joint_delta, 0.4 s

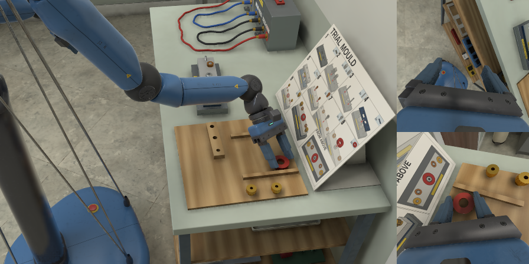R joints 2 24 54 -47 -71 -91, 596 -390 29, 15 -69 -71, -98 -22 0, 49. L joints 6 -61 143 -2 -52 -147, 200 233 124, 49 7 -87, 55 -80 24, 94. Torso joints 805. Base. Camera 34 -1085 968, 29 66 -69, 92 -40 0

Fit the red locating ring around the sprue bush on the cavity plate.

R495487534505489480490 L509499500506501489500 B500500500
